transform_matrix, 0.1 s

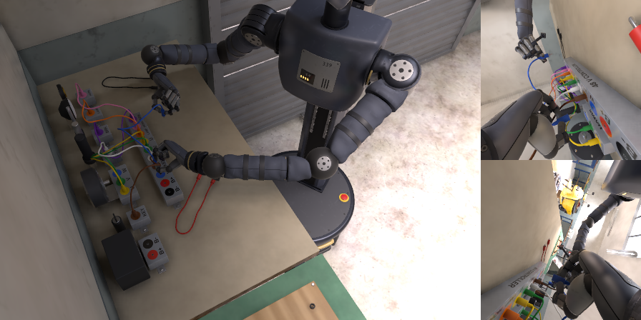R 381 -427 116, 91 20 -36, -22 98 0, 2, tips 18 34 106, 19 56 107, 7 45 63, -10 43 56, -22 42 51. L 556 -337 109, 65 -67 -36, 69 72 -10, 1, tips 18 -35 106, 18 -57 108, 7 -45 62, -10 -43 56, -22 -42 51. Base. Camera 1068 285 1214, -49 -29 -82, -51 86 0
right matrix: -0.353 -0.215 0.911 0.381 -0.078 0.977 0.201 -0.427 -0.932 0.000 -0.361 0.116; gripper: 0.002; thumb: 0.018 0.034 0.106; index: 0.019 0.056 0.107; middle: 0.007 0.045 0.063; ring: -0.010 0.043 0.056; little: -0.022 0.042 0.051
left matrix: -0.323 0.685 0.653 0.556 0.178 0.722 -0.669 -0.337 -0.929 -0.100 -0.356 0.109; gripper: 0.001; thumb: 0.018 -0.035 0.106; index: 0.018 -0.057 0.108; middle: 0.007 -0.045 0.062; ring: -0.010 -0.043 0.056; little: -0.022 -0.042 0.051
base: 0.000 0.000 0.000

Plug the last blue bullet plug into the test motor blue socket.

right matrix: -0.352 -0.216 0.911 0.381 -0.078 0.976 0.201 -0.427 -0.933 0.000 -0.361 0.116; gripper: 0.000; thumb: 0.018 0.041 0.102; index: 0.021 0.047 0.102; little: -0.021 0.041 0.052
left matrix: -0.316 0.686 0.655 0.556 0.183 0.722 -0.667 -0.336 -0.931 -0.091 -0.354 0.104; gripper: 0.000; thumb: 0.019 -0.042 0.103; index: 0.020 -0.050 0.105
